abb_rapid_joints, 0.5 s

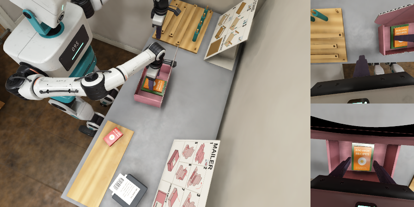R joints 103 -11 -106 56 -69 82 -115, 493 98 67, 0 0 -100, -2 -100 0, 88. L joints 96 62 -75 104 -82 109 -133, 430 330 161, 0 0 -100, 7 -100 0, 0. Torso joints 352. Base. Camera 629 -389 959, -9 37 -92, 94 34 5
T_ROB_R: MoveAbsJ [103.2,-11.3,-106.4,55.8,-68.6,82.1,-115.3], vmax, fine, tool0;
T_ROB_R: g_MoveTo 88.5;
T_ROB_L: MoveAbsJ [95.8,62.3,-74.5,103.6,-82.3,109.3,-133.2], vmax, fine, tool0;
T_ROB_L: g_MoveTo 0.0;
Set_torso [352.2];
Set_base [0.0,0.0,0.0];

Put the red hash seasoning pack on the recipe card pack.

T_ROB_R: MoveAbsJ [112.5,2.2,-104.8,73.8,-64.5,83.9,-106.9], vmax, fine, tool0;
T_ROB_R: g_MoveTo 112.5;
T_ROB_L: MoveAbsJ [96.0,62.3,-74.4,103.5,-82.2,109.5,-133.3], vmax, fine, tool0;
T_ROB_L: g_MoveTo 0.3;
Set_torso [350.6];
Set_base [-0.1,0.0,0.0];
